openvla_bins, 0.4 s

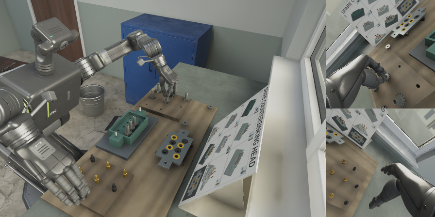R -236 176 527, -5 80 60, 90 29 -32, 96, tips 15 -12 123, 21 106 124, 4 106 125, -13 107 122, -28 104 102. L 18 -63 1021, -5 80 60, -81 -38 44, 4, tips 15 -36 125, 25 -54 127, 6 -56 126, -10 -41 66, -22 -39 59. Base. Camera 633, 5 -80 -60

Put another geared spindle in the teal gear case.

128 128 128 128 128 128 255 128 128 128 128 128 128 128 128 128 128 128 128 128 128 128 128 126 126 128 128 128 0 129 124 127 128 129 128 128 126 127 128 128 126 128 128 125 128 128 128
